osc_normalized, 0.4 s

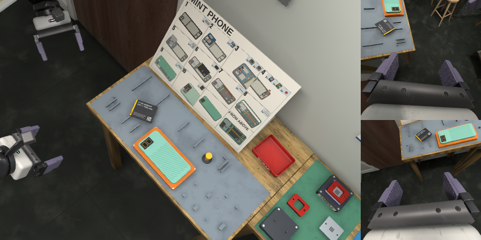R 238 -225 161, 14 77 -62, 98 -17 0, 94. L 66 7 162, 69 -38 -62, -48 -88 0, 94. Base. Camera 609 -291 1054, -16 37 -92, 77 62 11

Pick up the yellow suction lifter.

[0.000, 0.000, 0.000, 0.000, 0.000, 0.000, -1.00, 0.000, 0.000, 0.000, 0.000, 0.000, 0.000, -1.00, 0.655, -0.092, 0.355]
